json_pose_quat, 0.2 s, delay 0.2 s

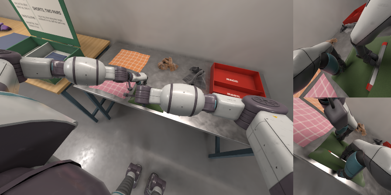R 494 186 30, -9 -1 -100, 99 12 -9, 48, tips 21 29 153, 30 97 155, 6 97 154. L 619 266 27, 16 -5 -98, -85 49 -17, 0, tips 17 -50 153, 29 -60 154, 5 -65 155. Base. Head 24 57. Camera 156 28 670, 49 22 -84, 41 -91 0
{"right": {"position": [0.494, 0.186, 0.030], "rotation": [0.031, -0.663, -0.747, 0.033], "gripper": 0.048, "thumb": [0.021, 0.029, 0.153], "index": [0.030, 0.097, 0.155], "middle": [0.006, 0.097, 0.154]}, "left": {"position": [0.619, 0.266, 0.027], "rotation": [0.058, -0.499, 0.862, -0.065], "gripper": 0.000, "thumb": [0.017, -0.050, 0.153], "index": [0.029, -0.060, 0.154], "middle": [0.005, -0.065, 0.155]}, "base": [0.000, 0.000, 0.000], "head": [0.421, 1.001]}

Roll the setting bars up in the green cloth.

{"right": {"position": [0.497, 0.186, 0.032], "rotation": [0.060, -0.661, -0.745, 0.066], "gripper": 0.040, "thumb": [0.021, 0.032, 0.152], "index": [0.030, 0.092, 0.154], "middle": [0.006, 0.094, 0.154]}, "left": {"thumb": [0.025, -0.084, 0.138], "index": [0.028, -0.039, 0.144], "middle": [0.007, -0.052, 0.149]}, "head": [0.420, 1.001]}
